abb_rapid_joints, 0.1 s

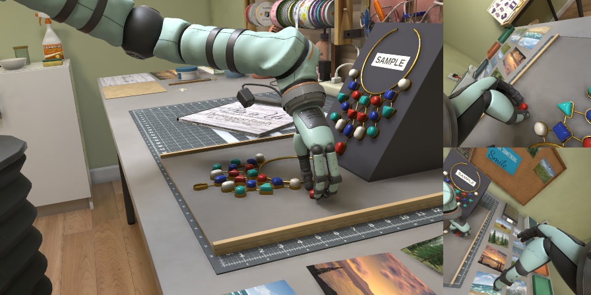R joints 125 34 -89 104 -129 94 -109, 464 56 325, 0 0 -100, 100 0 0, 81, tips 13 -10 103, 18 89 104, 3 90 105. L joints 46 49 -43 79 105 -65 -29, 542 214 26, 0 0 -100, -40 92 0, 19, tips 13 -23 105, 18 -55 105, 3 -55 105. Torso joints 231. Camera 485 -395 286, -11 95 -30, 99 10 -7
T_ROB_R: MoveAbsJ [124.5,33.9,-89.1,103.9,-129.0,93.6,-108.8], vmax, fine, tool0;
T_ROB_R: g_MoveTo 80.6;
T_ROB_R: Set_thumb [12.6,-10.3,103.3];
T_ROB_R: Set_index [17.8,89.0,104.3];
T_ROB_R: Set_middle [3.4,89.6,105.3];
T_ROB_L: MoveAbsJ [46.1,49.2,-43.3,79.1,104.7,-64.7,-28.7], vmax, fine, tool0;
T_ROB_L: g_MoveTo 19.1;
T_ROB_L: Set_thumb [12.8,-23.4,104.7];
T_ROB_L: Set_index [17.9,-55.3,105.2];
T_ROB_L: Set_middle [3.0,-54.9,105.1];
Set_torso [230.7];

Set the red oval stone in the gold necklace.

T_ROB_L: MoveAbsJ [45.9,48.9,-43.4,78.6,104.5,-64.4,-29.2], vmax, fine, tool0;
T_ROB_L: Set_thumb [12.9,-23.4,104.8];
T_ROB_L: Set_index [17.8,-54.6,105.2];
T_ROB_L: Set_middle [3.0,-54.9,105.0];
